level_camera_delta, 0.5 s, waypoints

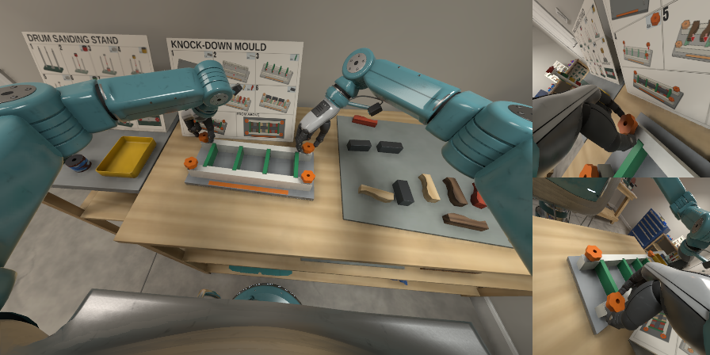R 128 393 387, -1 100 -1, -93 -1 -37, 24, tips 15 19 124, 15 74 125, 7 43 74. L -201 393 431, 0 100 0, 91 0 -42, 24, tips 14 -19 124, 16 -73 126, 6 -44 65. Base. Camera 1291, 0 82 57, 100 0 0

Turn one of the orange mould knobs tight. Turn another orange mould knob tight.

R500500499501464499500t500500500i500499500m500500500 L500499499500462501499t500500500i499500500m500500508 B500500500
